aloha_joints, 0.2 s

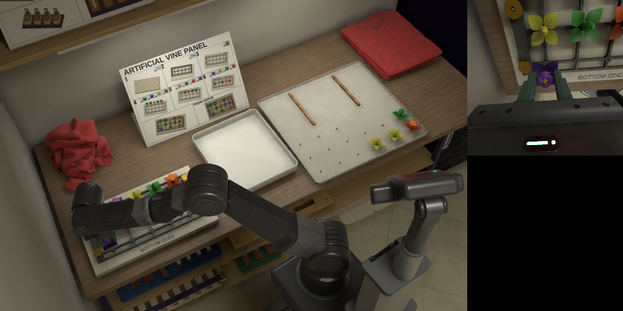R joints -56 53 50 0 76 62, 480 509 92, 0 0 -100, -10 -100 0, 29. Torso joints 411. Base. Camera -438 561 1520, 53 -30 -79, -55 -84 -5
[-0.980, 0.931, 0.872, 0.000, 1.334, 1.079, 0.26, 0.411, 0.000, 0.000, 0.000]

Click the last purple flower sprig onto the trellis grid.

[-0.978, 0.928, 0.878, 0.000, 1.331, 1.076, 0.17, 0.411, 0.000, 0.000, 0.000]
